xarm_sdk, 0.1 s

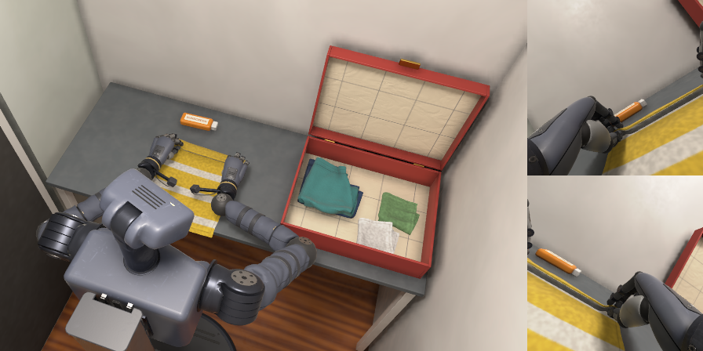R 634 -9 33, 69 12 -71, 72 1 70, 0, tips 14 39 124, 22 54 127, 4 55 125, -13 52 122, -29 54 110. L 632 200 32, 69 -12 -71, -72 0 -70, 0, tips 15 -41 123, 22 -55 127, 3 -54 125, -13 -52 122, -29 -54 110. Base. Camera -316 -331 1484, 54 12 -83, 31 -95 7
right.set_servo_cartesian([633.9, -8.6, 33.3, 135.6, -4.8, 95.2])
right.set_gripper_position(1)
right.move_thumb(14.2, 39.5, 124.4)
right.move_index(22.0, 54.2, 126.6)
right.move_middle(3.8, 55.0, 125.4)
right.move_ring(-12.9, 51.9, 121.9)
right.move_little(-29.0, 54.4, 109.6)
left.set_servo_cartesian([632.4, 199.6, 31.5, -135.6, -5.1, -94.7])
left.set_gripper_position(0)
left.move_thumb(14.6, -40.8, 123.4)
left.move_index(22.4, -55.4, 126.5)
left.move_middle(3.2, -54.0, 125.4)
left.move_ring(-12.6, -51.9, 121.7)
left.move_little(-28.6, -53.9, 109.8)
base.move(0.0, 0.0, 0.0)

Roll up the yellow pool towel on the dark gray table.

right.set_servo_cartesian([632.7, -9.3, 35.2, 135.6, -4.7, 95.2])
right.set_gripper_position(201)
right.move_thumb(15.2, 25.5, 124.4)
right.move_index(21.0, 63.2, 124.6)
right.move_middle(3.8, 67.0, 125.4)
right.move_ring(-11.9, 64.9, 122.0)
right.move_little(-28.0, 68.4, 109.6)
left.set_servo_cartesian([631.5, 199.9, 33.4, -135.6, -5.1, -94.8])
left.set_gripper_position(231)
left.move_thumb(14.6, -24.8, 124.4)
left.move_index(20.4, -70.4, 126.5)
left.move_middle(4.2, -68.0, 125.4)
left.move_ring(-12.6, -67.9, 122.7)
left.move_little(-28.0, -69.6, 110.2)
